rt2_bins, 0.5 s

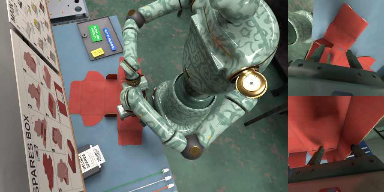R 456 85 36, -10 50 -86, -100 -5 8, 80. L 517 150 74, -4 -1 -100, 100 6 -4, 71. Base. Camera 649 414 993, -22 -34 -92, -94 31 11

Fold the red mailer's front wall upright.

0 152 129 125 128 128 128 68 129 128 128 128 128 128 90 128 128 128
